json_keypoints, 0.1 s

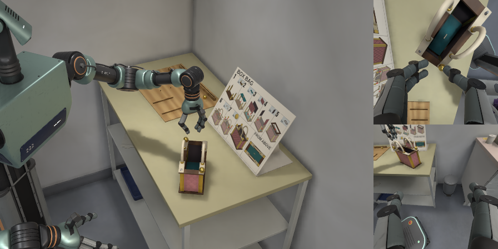R 411 -152 216, 50 71 -50, 82 -58 0, 126, tips 0 -75 146, 12 74 147, -12 74 147. L 463 446 192, 6 -6 -100, -63 -77 1, 28, tips 0 23 145, 12 -22 147, -12 -23 147. Base. Camera 935 -774 1251, -30 73 -62, 92 39 1
{"right": {"points": [351.2, -236.6, 276.5, 351.6, -109.4, 216.7, 470.7, -194.0, 216.2], "thumb": [0.0, -74.9, 145.6], "index": [11.5, 73.7, 146.7], "middle": [-11.5, 73.7, 146.7]}, "left": {"points": [455.2, 452.8, 311.2, 447.3, 427.0, 191.8, 478.0, 464.5, 191.5], "thumb": [0.0, 23.1, 145.1], "index": [11.5, -22.0, 146.5], "middle": [-11.5, -22.7, 146.8]}, "base": [0.0, 0.0, 0.000]}

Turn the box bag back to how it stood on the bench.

{"right": {"points": [351.6, -236.4, 276.4, 352.0, -109.4, 216.5, 471.1, -194.0, 216.0], "index": [11.5, 73.6, 146.8], "middle": [-11.5, 73.6, 146.8]}, "left": {"points": [480.0, 441.7, 336.5, 481.3, 407.3, 219.1, 513.2, 443.4, 218.7], "thumb": [0.0, 23.1, 145.2], "index": [11.5, -22.5, 146.5], "middle": [-11.5, -22.5, 147.4]}, "base": [0.0, 0.1, 0.000]}
